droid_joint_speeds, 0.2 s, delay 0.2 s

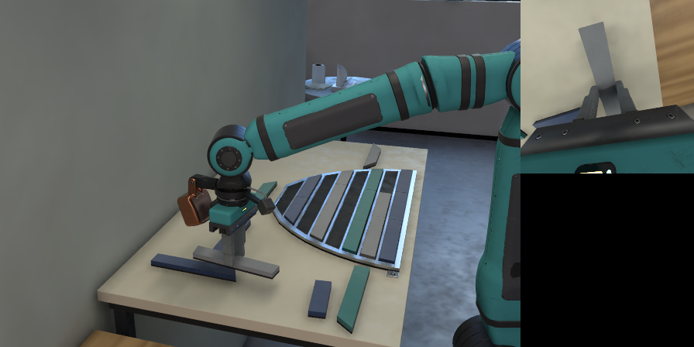R joints -22 -3 114 0 70 22, 565 201 864, 0 1 -100, 1 100 1, 32. Camera 70 1096 1449, 41 -83 -37, -90 -44 -1

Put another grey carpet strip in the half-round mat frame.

[0.53, -0.21, 0.19, 0.01, 0.02, 0.06, 1.00]
